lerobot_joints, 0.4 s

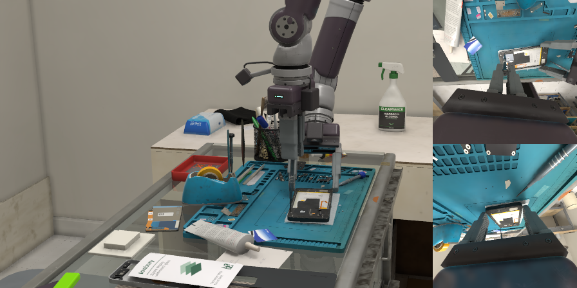R joints -20 43 58 60 76 37 -148, 401 75 28, -8 59 -80, -99 -15 0, 74. L joints 2 24 35 99 -1 22 165, 412 205 132, -1 0 -100, -22 -98 0, 14. Torso joints 925. Base. Camera 121 1414 486, 33 -91 -26, -94 -33 -3
{"right_j1.pos": -20.1, "right_j2.pos": 43.2, "right_j3.pos": 57.6, "right_j4.pos": 59.6, "right_j5.pos": 75.7, "right_j6.pos": 37.3, "right_j7.pos": -147.8, "right_grip.pos": 79, "left_j1.pos": 2.4, "left_j2.pos": 24.1, "left_j3.pos": 35.3, "left_j4.pos": 98.6, "left_j5.pos": -0.7, "left_j6.pos": 22.3, "left_j7.pos": 165.5, "left_grip.pos": 15, "t1.pos": 925.4, "forward.pos": 0.0, "left.pos": 0.0, "turn_left.pos": 0.0}

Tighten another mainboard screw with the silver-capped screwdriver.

{"right_j1.pos": -20.1, "right_j2.pos": 43.3, "right_j3.pos": 57.6, "right_j4.pos": 59.6, "right_j5.pos": 75.7, "right_j6.pos": 37.2, "right_j7.pos": -147.7, "right_grip.pos": 72, "left_j1.pos": 2.4, "left_j2.pos": 23.9, "left_j3.pos": 35.5, "left_j4.pos": 98.9, "left_j5.pos": -0.6, "left_j6.pos": 22.0, "left_j7.pos": 165.4, "left_grip.pos": 0, "t1.pos": 925.4, "forward.pos": 0.0, "left.pos": 0.1, "turn_left.pos": 0.0}
